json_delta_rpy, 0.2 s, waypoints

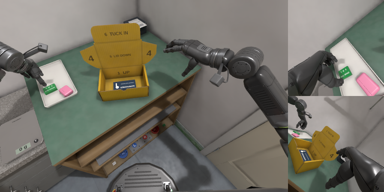R 492 -151 1017, 40 41 -82, 57 59 57, 96, tips 15 -12 123, 21 106 124, 4 106 125, -12 107 122, -28 104 102. L 516 436 923, -1 0 -100, -81 -58 1, 60, tips 15 -9 125, 21 -84 126, 4 -84 126, -13 -85 122, -27 -84 111. Base. Head -2 52. Camera 89 -15 1366, 58 -1 -82, -4 -100 -1

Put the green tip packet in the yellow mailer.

{"right": {"position": {"x": 0.2, "y": 0.1, "z": -0.1}, "thumb": {"thumb_x": 0.1, "thumb_y": 0.2, "thumb_z": 0.4}, "index": {"index_x": 0.0, "index_y": 0.0, "index_z": 0.2}, "middle": {"middle_x": -0.1, "middle_y": 0.4, "middle_z": -0.4}, "ring": {"ring_x": 0.0, "ring_y": 0.7, "ring_z": -0.5}, "little": {"little_x": 0.2, "little_y": -0.6, "little_z": 0.6}}, "left": {"position": {"x": -0.1, "y": -0.1, "z": -6.9}, "thumb": {"thumb_x": 0.2, "thumb_y": 0.0, "thumb_z": 0.0}, "index": {"index_x": 0.0, "index_y": -0.7, "index_z": 0.0}, "middle": {"middle_x": 0.0, "middle_y": -0.2, "middle_z": 0.0}, "ring": {"ring_x": 0.0, "ring_y": 0.2, "ring_z": 0.0}, "little": {"little_x": -0.9, "little_y": -3.2, "little_z": -1.0}}}
